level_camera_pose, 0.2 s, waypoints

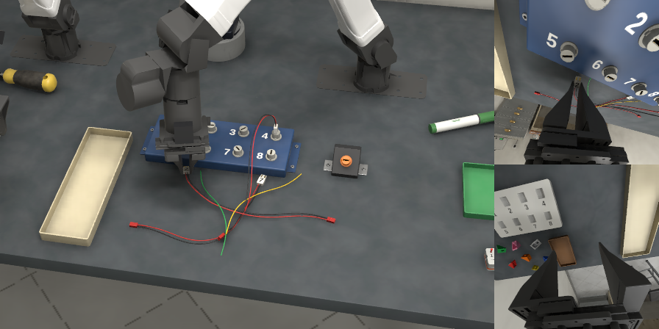R -449 884 942, 0 100 1, 98 0 -20, 75. L -130 972 926, -1 94 -34, 99 4 9, 11. Camera 1000, -2 72 69, 100 3 0
R388721485500600501598500480075 L468743481499594466599504509011

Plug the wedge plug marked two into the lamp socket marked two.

L467743483496590457600503496000
